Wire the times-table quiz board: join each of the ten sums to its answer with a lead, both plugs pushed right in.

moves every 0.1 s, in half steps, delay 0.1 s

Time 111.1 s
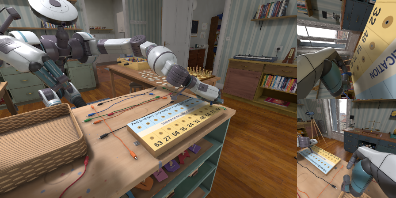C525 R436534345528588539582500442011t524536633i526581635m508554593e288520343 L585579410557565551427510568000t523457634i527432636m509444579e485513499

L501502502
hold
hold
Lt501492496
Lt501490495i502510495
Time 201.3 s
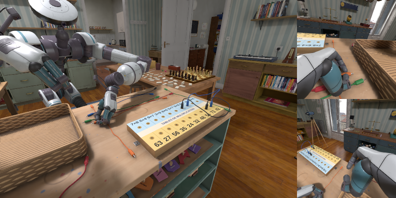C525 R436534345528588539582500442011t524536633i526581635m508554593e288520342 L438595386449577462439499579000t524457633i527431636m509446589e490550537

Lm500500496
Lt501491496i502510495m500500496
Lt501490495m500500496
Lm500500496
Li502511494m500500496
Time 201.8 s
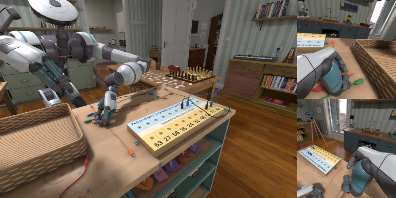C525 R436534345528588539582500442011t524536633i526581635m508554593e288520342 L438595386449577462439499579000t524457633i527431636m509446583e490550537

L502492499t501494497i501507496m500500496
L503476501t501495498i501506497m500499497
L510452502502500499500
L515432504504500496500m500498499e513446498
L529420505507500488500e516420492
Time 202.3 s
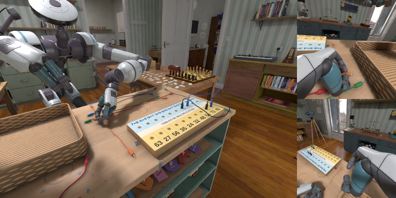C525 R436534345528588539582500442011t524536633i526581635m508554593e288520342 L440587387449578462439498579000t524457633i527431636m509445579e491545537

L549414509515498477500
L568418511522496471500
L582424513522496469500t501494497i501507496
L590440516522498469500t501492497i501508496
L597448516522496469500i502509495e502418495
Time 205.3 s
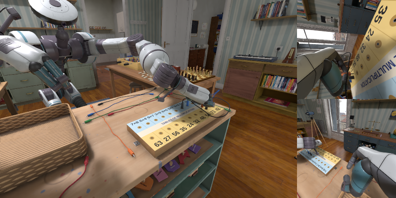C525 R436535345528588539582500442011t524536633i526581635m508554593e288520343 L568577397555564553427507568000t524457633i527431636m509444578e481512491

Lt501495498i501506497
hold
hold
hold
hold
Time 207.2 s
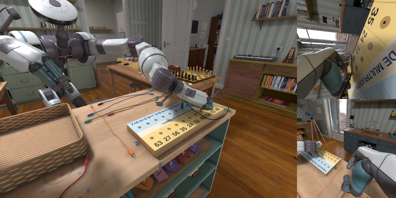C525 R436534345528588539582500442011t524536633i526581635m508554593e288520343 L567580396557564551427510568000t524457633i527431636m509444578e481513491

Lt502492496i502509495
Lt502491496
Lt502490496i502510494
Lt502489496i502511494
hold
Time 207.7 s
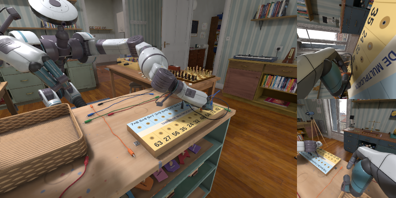C525 R436534345528588539582500442011t524536633i526581635m508554593e288520343 L567580396557564551427510568000t524456633i527431636m509444578e481514491

hold
hold
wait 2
L500508500
L500512500
L498516501
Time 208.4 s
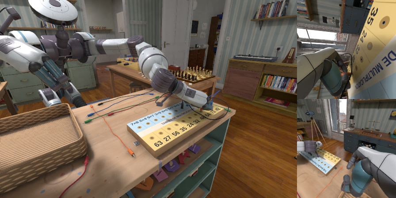C525 R435534345528588539582500442011t524536633i526581635m508554593e288520343 L567580396557564551427511568000t523456633i527431637m509444578e481514491

L500518500
hold
hold
hold
L501510502
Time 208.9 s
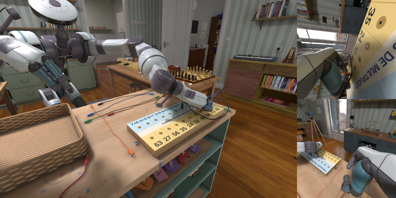C525 R435534345528588539582500442011t524536633i526581635m508554593e288520343 L567581396557564551427511568000t523456633i527431637m509444578e481515491

hold
hold
L501506502t502493497i501507495m500501504
L501500502t501499498i500499497m500501507
L504492503t501503500i499494499m500502511
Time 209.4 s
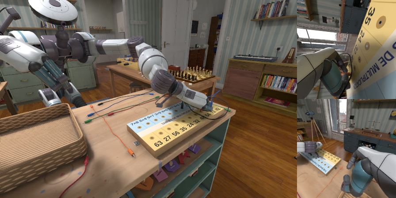C525 R435534345528588539582500442011t524536633i526581635m508554593e288520343 L566581396557564551427510568000t523456633i527430636m509445582e481515491

L505484506t501504500i499493499m500499509
L508478507t501504501i499494500m500500507
L506478508t501504501i500498500m500500504e503482510
L504486504t500501500
hold
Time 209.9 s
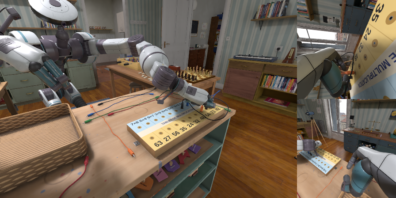C525 R436534345528588539582500442011t524536633i526581635m508554593e288520342 L568577398557564551427510568006t524461634i526423635m509446592e482512493

hold
hold
hold
Lt500496500i500503500
Lt500495500i500505500
L500502500t500495500
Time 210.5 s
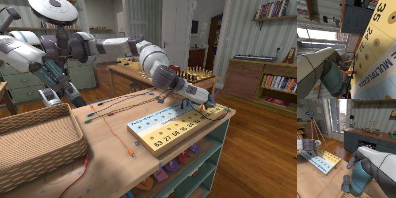C525 R436534345528588539582500442011t524536633i526581635m508554593e288520342 L568577398557564552427510568001t524457633i527426635m509446592e482512492

Lt500497500i501505500
Lt500497500i501505500
Lt500497500i501505500
Lt500501500i500501500
Lt501495497i501506497m500500499
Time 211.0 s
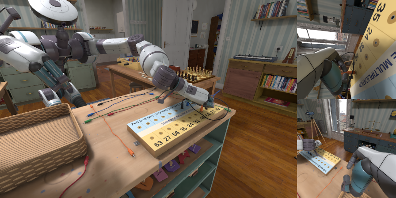C525 R436534345528588539582500442011t524536633i526581635m508554593e288520342 L568577398557564551427510568000t524454634i528431636m509446592e482512492

Lt502489495i502511494m500500496
Lt502485492i503515491
Lm500500496
L500502500m500500496
L500504500i503513493m500500496
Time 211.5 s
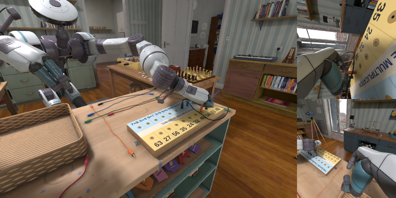C525 R436534345528588539582500442011t524536633i526581635m508554593e288520342 L568577398557564552427510568000t524453633i528433635m509445587e482512493

L500506500m500500496
L500512500m500500496
L500518500
L500524500t503486493m500500496
L500532500
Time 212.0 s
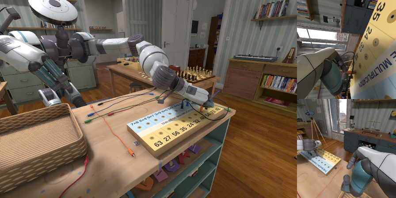C525 R435534345528588539582500442011t524536633i526581635m508554593e288520342 L568578398557564551427511568000t523453633i528433635m509445581e482513492

L500534500
Lm500499498
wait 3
L500518500t503488494i502511494m500500501
L500512500t503497498i501501498m500501506
L500508500t502508501i499491500m500501507
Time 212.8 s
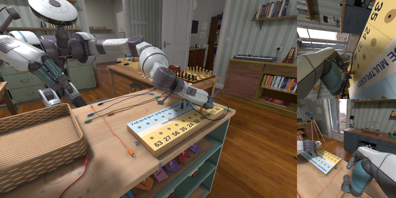C525 R435534345528588539582500442011t524536633i526581635m508554593e288520342 L568579398557564551427511567000t522453633i528433635m509444579e482513493

L499504498t501511503i498487501m500502510
L499502498t501512503i498487501m500501509
L499496498t501508500i499493501m499500507
L492482493t501502499i500498500
L485466487t500499499e495476494
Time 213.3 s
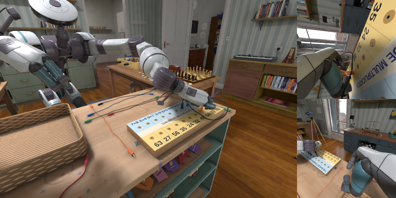C525 R436534345528588539582500442011t524536633i526581635m508554593e288520342 L568579398557564552427510568012t524465634i526419635m509446592e482513492

L484442486i500501500e495462494
L488422493498502501500e501450506
L494404505490510512500
L496398524481520525500e532432596
L494414556475526535500e542436644
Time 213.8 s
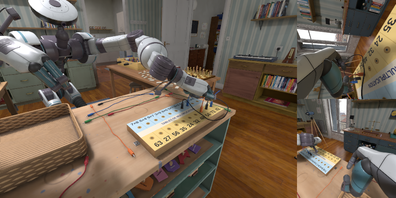C525 R435535345528588539582500442011t524536633i526581635m508554593e288520342 L565562396556568546430510571011t524464634i526419635m508446592e484500500

L488444584471530541500e546458674
Re500494500 L484474604471532546500e541492692
L484490611471534550500e532516687
L481506614475534553500e520536671
L483506614476534554500e509546649
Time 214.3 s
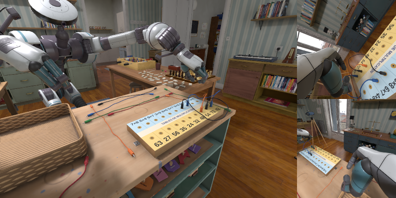C525 R436535345528588539582500442011t524536633i526581635m508554593e288520343 L560553416536592515448506585011t524464634i526419635m508446592e493498543

L482514612478532555500e503558623
L484518611481532556500e498558599
L481528610484532557500
L480532608486532558500
L478546605492532560500
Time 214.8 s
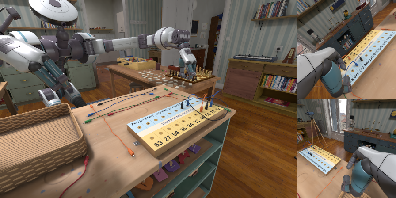C525 R436534345528588539582500442011t524536633i526581635m508554593e288520343 L553556443493600495472503596011t524464634i526419635m508446592e493512567

L475556597494534559500
L472572583496532560500e505560478
L471586568501532560500e505560451
L472592543503528552500e507560432
L477594520504522540500e504560427
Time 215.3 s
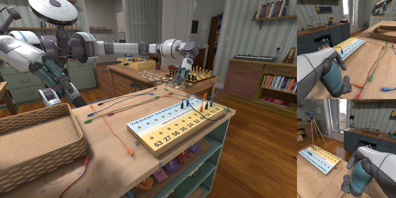C525 R436534345528588539582500442011t524536633i526581635m508554593e288520343 L545572464447585500498500600011t524464634i526419635m508446592e493527562

L480580505505512524500e501544448
L485562501
L489534501
L496514502
hold
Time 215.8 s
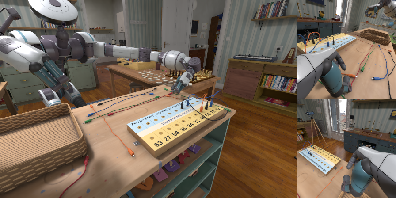C525 R436534345528588539582500442011t524536633i526581635m508554593e288519343 L540586465436576506506498600011t524464634i526419635m508446592e493534556

hold
hold
L481514494
L465528488
L461536488
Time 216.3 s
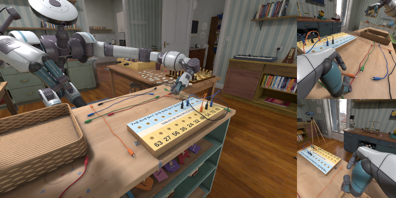C525 R436534345528588539582500442011t524536633i526581635m508554593e288519343 L537589464436576506506497600011t524464634i526419635m508446592e493535558

L471530495497498499500
L479526497
L487522500
L494516501
hold
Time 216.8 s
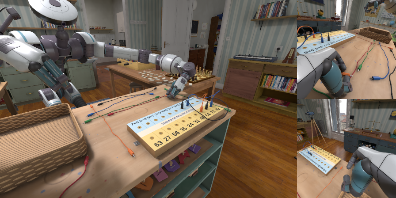C525 R435534345528588539582500442011t524536633i526581635m508554593e288519343 L532594463436577505505498600011t526464634i526419635m508446592e492538562

hold
Lt497500499
Lt496500499
hold
Lt495500500
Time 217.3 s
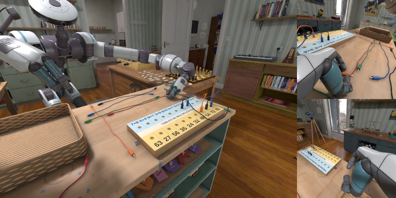C525 R435534345528588539582500442011t524536633i526581635m508554593e288519343 L532595464436577505505498600011t526465633i526419635m508446592e492538563

Lt495499500
L502506499t497497500i500503500
L502504499t498495500i500505500
Li501505500
L502504499i501505500
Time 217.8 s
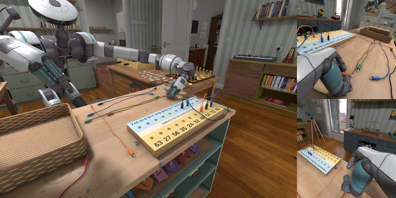C525 R435534345528588539582500442011t524536633i526581635m508554593e288519343 L532594464436577505505498600006t526462633i526423636m508446592e492538563

Li501505500
Lt498498500i500505500
Lt498497500i500505500
Lt499496500i501505500
Lt499495500i501505500
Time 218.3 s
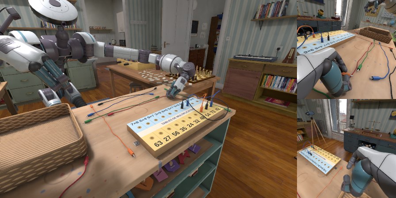C525 R435534345528588539582500442011t524536633i526581635m508554593e288519343 L532594464436577505505498600001t525460634i527430636m508446592e492538563

Lt499495500i501505500
Lt499499499i500501499
Lt499496498i500503498
Lt499492496i501506496m501500496
Lt500489495i502509495
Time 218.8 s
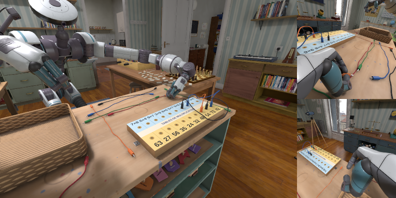C525 R435534345528588539582500442011t524536633i526581635m508554593e288519343 L532594464436577505505498600000t526459634i528433636m508446592e492538563

hold
Lt499488495i501510495m500500496
Lm500500496
Lm500500496
Lt500488495i502510494m500500496
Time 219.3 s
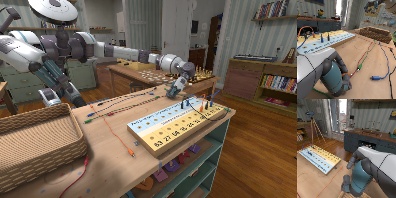C525 R435534345528588539582500442011t524536633i526581635m508554593e288519343 L532594464436577505505498600000t526459634i527433636m509446585e492538563

L501504497
L504490494m500500496e504490494
L505470488e507482488
L511442481498500496500t500489495i502509494m500499497e506470490
L516420479499500489500t500492496i501506496e505462493
